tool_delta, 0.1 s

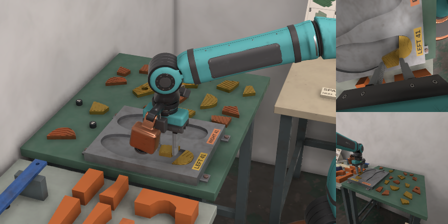R -12 862 1226, 0 100 0, 92 0 -39, 41. Camera 930, 0 52 85, 100 1 0

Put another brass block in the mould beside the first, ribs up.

R499501510500500499490
